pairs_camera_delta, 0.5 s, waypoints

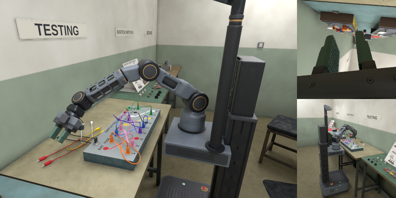R -384 163 762, -41 81 -42, 91 37 -17, 29. Base. Camera 532, 2 -94 -34

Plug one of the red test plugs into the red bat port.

position x=-69 y=+49 z=+26 rotation rx=-15.9 ry=+17.1 rz=-2.4 | base forward=+0 left=+0 turn_left=+0.0
